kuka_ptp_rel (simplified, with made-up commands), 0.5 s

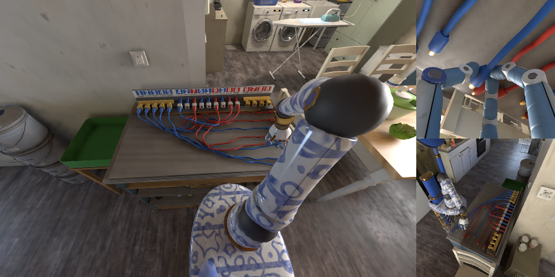R joints 37 17 11 119 -23 40 -20, 402 -237 58, 1 -23 -97, 99 17 -3, 11, tips 0 -17 145, 10 8 142, 0 10 140. Torso joints 494. Base. Head -4 53. Camera 14 146 651, 60 -4 -80, -7 -100 0

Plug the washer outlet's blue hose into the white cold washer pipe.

PTP_REL {A1 -6.54, A2 -7.43, A3 7.29, A4 1.38, A5 3.54, A6 4.65, A7 -7.18}
GRIP(41.9)
SET_thumb({thumb_x 0.0, thumb_y 10.6, thumb_z -13.7})
SET_index({index_x -9.8, index_y -5.2, index_z -18.6})
SET_middle({middle_x 8.9, middle_y -5.3, middle_z -18.7})
